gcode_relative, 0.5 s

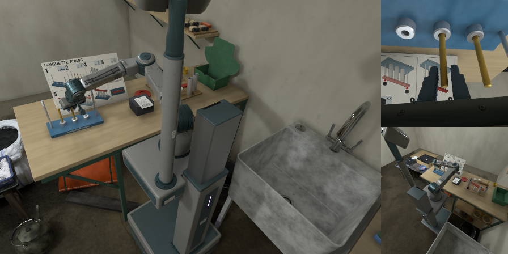R 591 299 114, 57 8 -81, -15 99 0, 18. Base. Camera -500 478 866, 54 -54 -65, -63 -77 11

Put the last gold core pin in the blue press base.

G91 G1 X10.8 Y-22.9 Z52.9 A0.0 B-0.1 C-1.0 S17.9
